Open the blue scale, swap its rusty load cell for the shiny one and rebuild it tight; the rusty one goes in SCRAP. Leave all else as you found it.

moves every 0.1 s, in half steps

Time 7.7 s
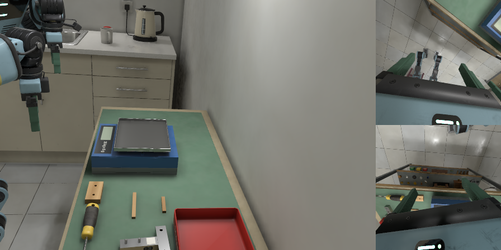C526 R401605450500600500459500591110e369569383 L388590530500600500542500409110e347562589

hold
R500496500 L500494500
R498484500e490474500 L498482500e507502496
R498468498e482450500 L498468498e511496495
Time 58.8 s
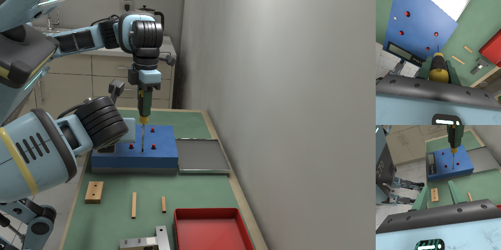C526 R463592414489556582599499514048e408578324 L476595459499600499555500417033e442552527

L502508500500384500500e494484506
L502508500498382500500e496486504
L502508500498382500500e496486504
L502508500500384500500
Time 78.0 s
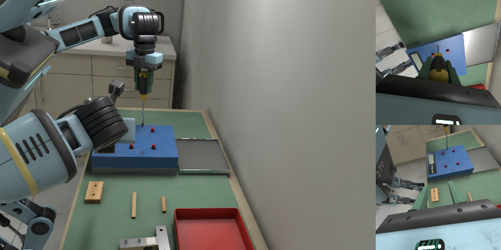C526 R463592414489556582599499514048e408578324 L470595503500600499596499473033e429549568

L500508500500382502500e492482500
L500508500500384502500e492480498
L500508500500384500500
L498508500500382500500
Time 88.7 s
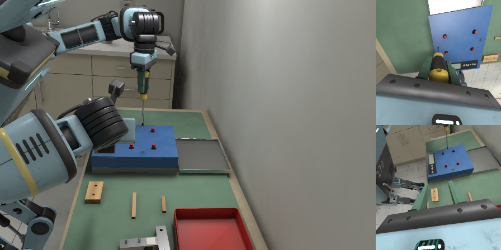C526 R463592414489556582599499514048e408578324 L470595503500600499487499401033e431555568

L500508500500382502500e494484502
L500508500500384502500e494486502
L500508500500384502500e494486502
L500508500500384502500e494486502
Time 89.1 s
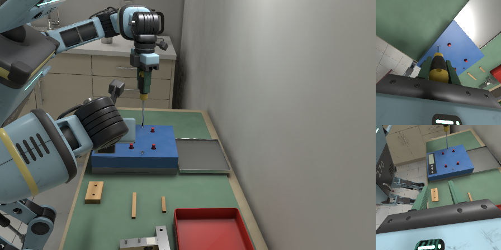C526 R463592414489556582599499514048e408578324 L470595503500600499566499425033e430551568

L500508502500384500500e492482502
L500508502500382500500e492480500
L500508502500384502500e494486500
L500508500500390502500e496492500
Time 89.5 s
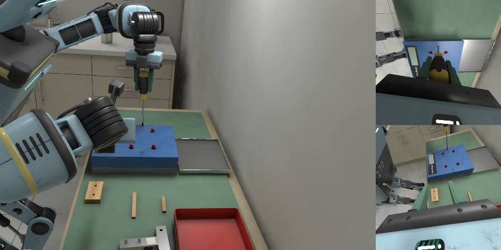C526 R463592414489556582599499514048e408578324 L470595504501600499600499499033e428547568

L500508500500390502500e498496500
L500508500500386502500e496488498
L498508500500384502500e492480498
L498508500500384500500
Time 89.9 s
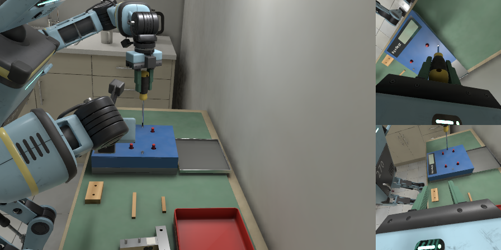C526 R463592414489556582599499514048e408578324 L470595504501600500568499573033e427544568

L498508500500384502500
L500508500498382502500
L500508500498382502500e490474492
L500508500500384502500
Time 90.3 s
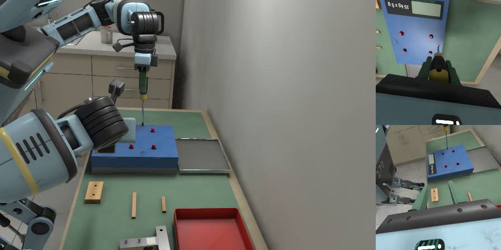C526 R463592414489556582599499514048e408578324 L470595504501600500489500599033e425539567

L498508498500384502500
L498508500500384502500
L500508500498412500500
L500508500500458502500
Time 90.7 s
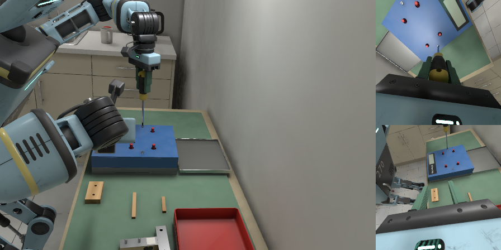C526 R463592414489556582599499514048e408578324 L470595504501600501430500571033e423535565

L500502500500488502500e496490494
L500494500
L498492500500528500500e496492498
L498492500500576500500e504508504
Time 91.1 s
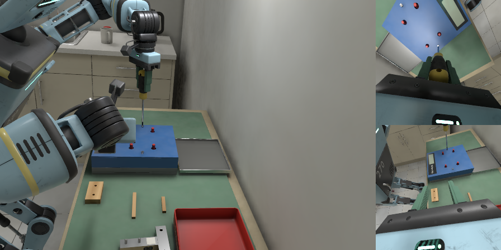C526 R463592414489556582599499514048e408578324 L470594504500600501432500574033e423533564

L500498500500606500500e510522510
L502500500500614500500
L500500500500614498500
L500500500500614498500
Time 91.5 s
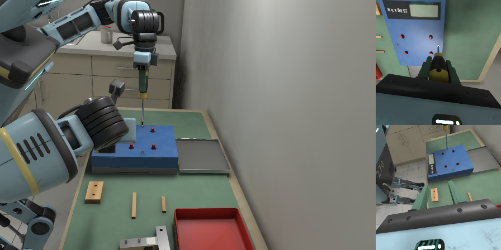C526 R463592414489556582599499514048e408578324 L470593504501600500518500598033e425538566

L500500500500614500500e508520506
L500500500502614500500
L500498500502616500500
L500500500500616500500
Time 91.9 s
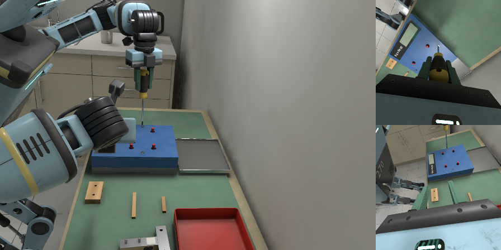C526 R463592414489556582599499514048e408578324 L470593504500600500586500551033e427543568

L500500500500614500500e508520502
L500500500500616500500
L500500500502616500500
L500500500500614500500e508518500
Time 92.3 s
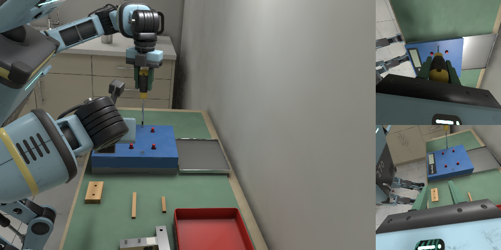C526 R463592414489556582599499514048e408578324 L470593504500600499598500479033e429548568

L500500500500616500500
L500500500500616500500
L500500500502614500500e506516498
L500500498500614500500
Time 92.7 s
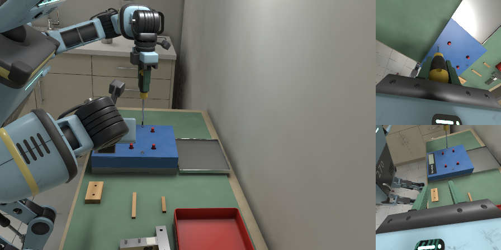C526 R463592414489556582599500514048e408578324 L470593504499600500539500408033e430552568

L500500500500616500500
L500500500500616498500e506514498
L500500500502616498500
L500498500502614500500
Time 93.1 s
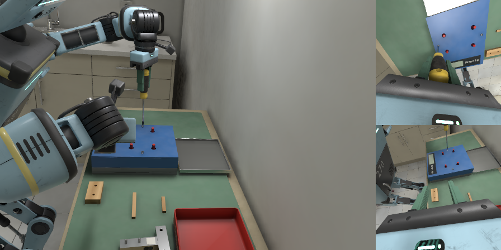C526 R463592414489556582599499514048e408578324 L470593504500600500455500410033e432556568

L500502500502586500500
L500502500500540500500
L500506500e498496502
L500512500
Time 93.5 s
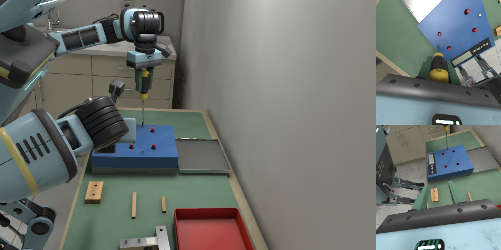C526 R463591414489556582599499514048e408578324 L470594503499600500432500427033e432557568

L500510500
L500508500
hold
hold
L500508500500450500500
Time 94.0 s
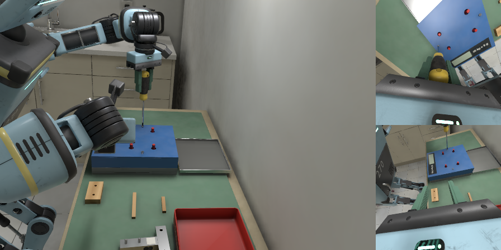C526 R463592414489556582599499514048e408578324 L470595503499600500435500424033e432557568

L500508500500402500500
L502508502498382500500
L502508502498380500500e494486504
L502508500500378500500e492478502
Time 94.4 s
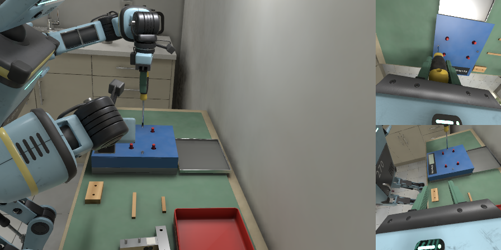C526 R463592414489556582599499514048e408578324 L470595503500600499515499401033e431555568

L500508500500378500500
L500508500500378500500
L500508502500378502500
L502508502500378502500e492482502
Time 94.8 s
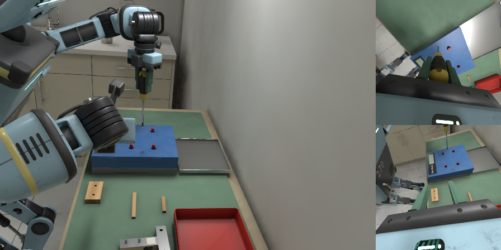C526 R463592414489556582599499514048e408578324 L470595503500600499586499449033e430552568

L500508500500378500500e492478500
L500508500500378500500e492480500
L500508500500378500500e492480498
L500508500500378502500e492480498
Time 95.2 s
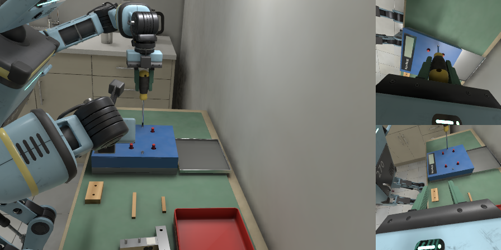C526 R463592414489556582599499514048e408578324 L470595503501600499594499535033e428547568

L500508500500378502500e492480498
L500508500500378502500e494480494
L498508500500378500500e492480496
L498508500500378500500e490478496
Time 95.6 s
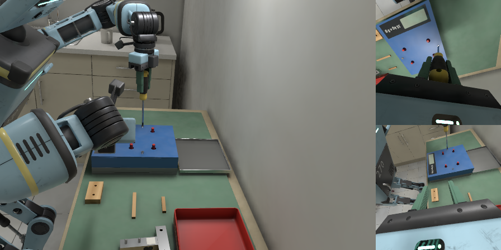C526 R463592414489556582599499514048e408578324 L470594504501600500531499595033e426542567

L500508500498378502500e490476494
L500508500498380502500e490476492
L500508500500380502500e490476492
L500508498500378500500e490476490
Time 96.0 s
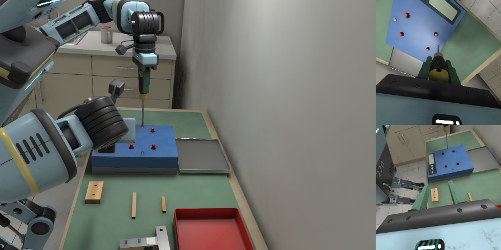C526 R463591414489556582599499514048e408578324 L470594504501600501447500585033e424536565

L500508498500386500500e490476490
L500508500500428500500e494486494
L500508500498472500500e498496498
hold
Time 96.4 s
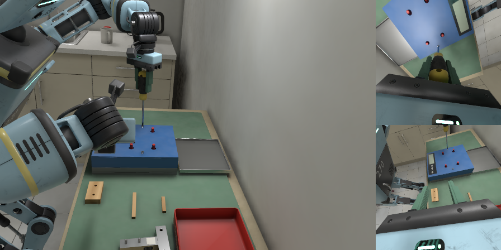C526 R463592414489556582599499514048e408578324 L470594504500600501416500555033e423533564

L500508500500498500500
hold
L500506500
L500500500
L500492500e504508506
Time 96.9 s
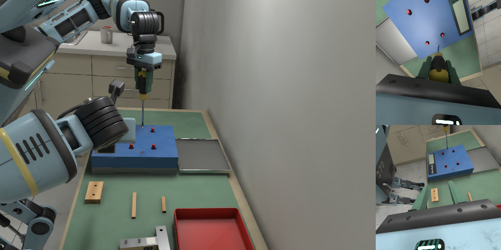C526 R463592414489556582599499514048e408578324 L470594504500600501416500554033e423532564

L500484500e506512506
L498482496496506500500e504510506
L493490472488540497500
L489496445476578493500
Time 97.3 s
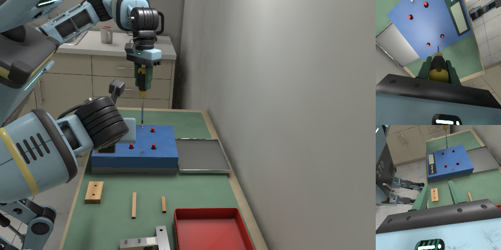C526 R463592414489556582599499514048e408578324 L470591501501600497423503564033e424535565

L485502433473596487500
L485502433471598481500
L485500433471598475500
L485500433471596469500e514542511
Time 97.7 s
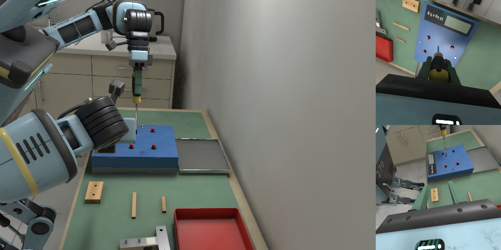C526 R463592414489556582599499514048e408578324 L467592487504596474486526595033e427545568

L485500433474592463500e512538509
L485500433474590459500e514544507
L485498433474590453500
R500500506498500500500 L485498433476586447500
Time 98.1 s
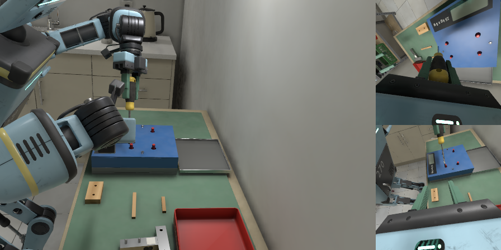C526 R463592414489556582599500514048e408578324 L463592472507587452557536574033e430554569

R498498536492500500500 L485498435477582441500
R497494568484500497500 L485500437477578439500
R498494584478500497500 L486508447481564445500
R498494584478500497500 L492518462486546457500e508536496
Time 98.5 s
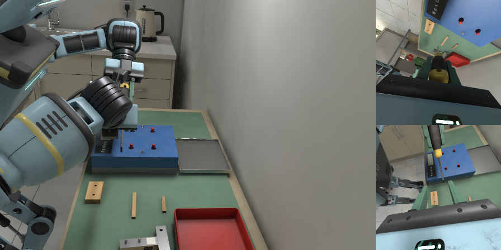C526 R462591426490565576599499514048e419579329 L460592459510574434596510525033e434565568

R496500582478500499500 L495530478491526476500e504530500
R496506578480500497500 L496538492e502524500
R497516564488500497500 L498528500
R496524550496502500500
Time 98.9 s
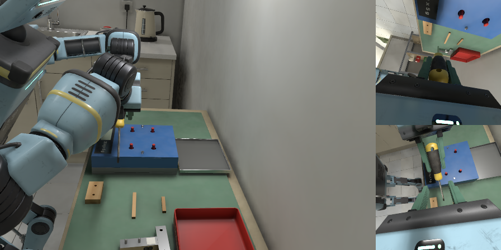C526 R462592442491574566599500514048e435577340 L459598456510570430599500514033e434570568

R494536540
R494540538e517508517
R496542538
R496538536500500498460
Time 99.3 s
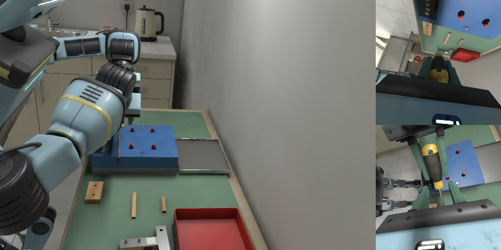C526 R460600451491574566599500514048e440579344 L459599456510571430599500514033e434570568

R497526522500500500460
R498510508500500500460
R500500500500500500471
hold
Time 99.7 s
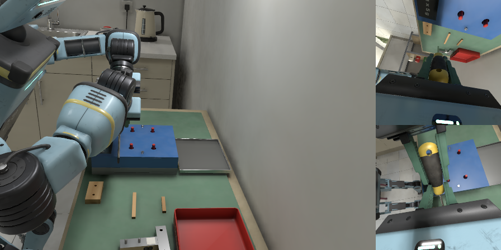C526 R460603454491574566599500514026e441581346 L459599456510571430599500514033e434570568

hold
L500500500500500500519
hold
hold
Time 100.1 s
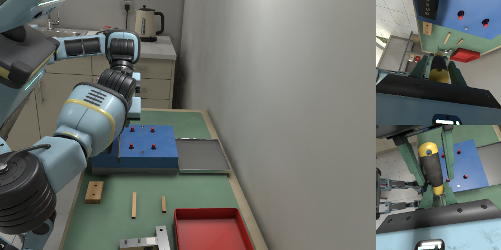C526 R460603454491575566599500514026e441581346 L460598456510571430599500514052e434570568

hold
L499484514
L494458540
R497510478492500500500 L491440562
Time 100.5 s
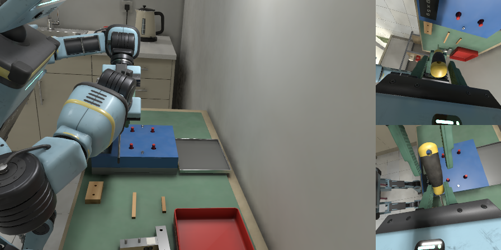C526 R460603453491575566599500514026e441581346 L459593461510571430599500514052e432568571

R493526438480500497500 L491440570
R490536407470500497500 L491460574506502500504
R489540397468502496500 L492490582516502503500
R489542397466502496500 L496516592522500503505e462492544
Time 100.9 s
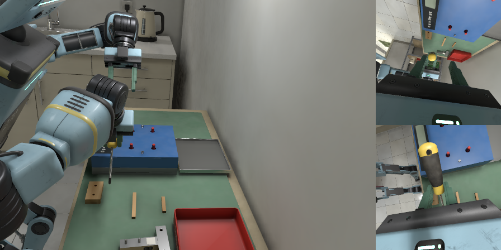C526 R458611434494587549599500513026e433580338 L457587478509576435599500514061e424566581

R491542397466500496500 L495532598524500503500e458494544
R491540397466500496500 L495540602526500503505e456500540
R489540399466500496500 L495544600528500505500e460506536
R489538397466500496500 L497542602528500505505e458504536
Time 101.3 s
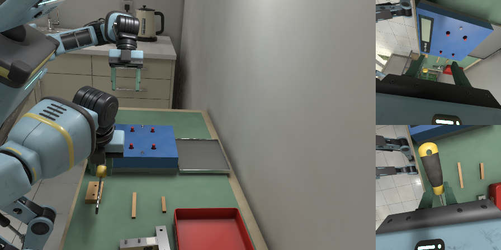C526 R456620412496597526599500513026e423578331 L456595500507587451599500514071e415566591

R491536397466500494500 L497540602528500503500e458500532
R491538403466502494500 L495540602528500503505
R492544416468502496500 L495542602528500503500
R495550438476500499500 L497540602526500503505
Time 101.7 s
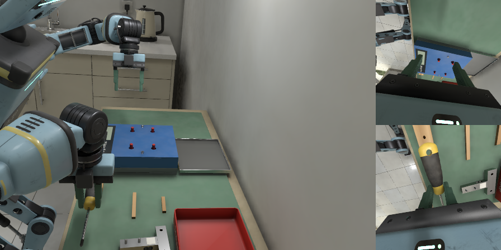C526 R454629392500600503599500512026e413579326 L455604522504595469599500513081e406567597

R498556462488500499500 L497540604528500503500
R499560482 L495540604528500503504
R500562494 L495538602528500503500e463504520
R500554500 L497538602528500503505e467502518
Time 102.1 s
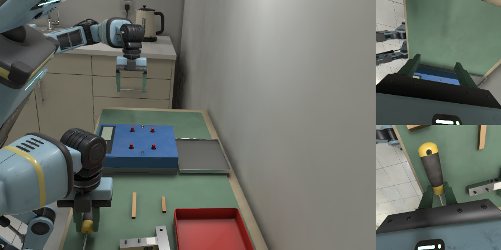C526 R454641389500600500599500512026e410581325 L454611542502599485599500513085e397570602

R500536502 L497538602526500503500e467504514
R500518500 L496530580520500503500e475506511
R502506500 L498512540e490504506
L500502508504500500500
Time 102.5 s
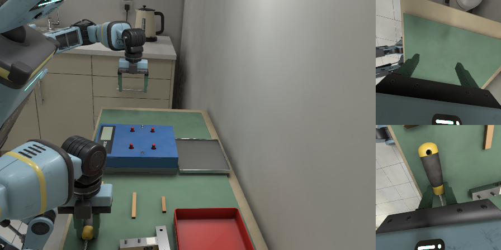C526 R453645389500600500599500512026e410582325 L453617558500600499599500513090e392571605

hold
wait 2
L502500498
L504500498
hold
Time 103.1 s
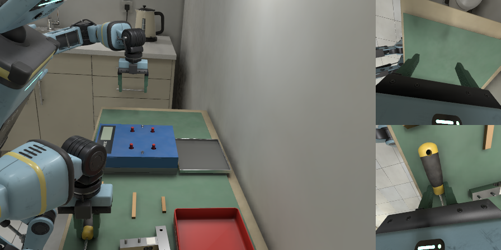C526 R453645389500600500599500512026e411582325 L453617558500600500599500513090e392571604

hold
hold
R500500500500500500500
hold
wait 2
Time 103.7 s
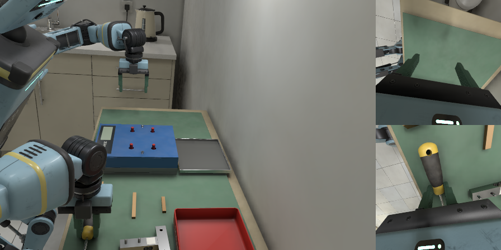C526 R453645389500600500599500512026e411582325 L453617558500600500599500513090e392571604

R502500500500500500520
hold
R500500500
hold
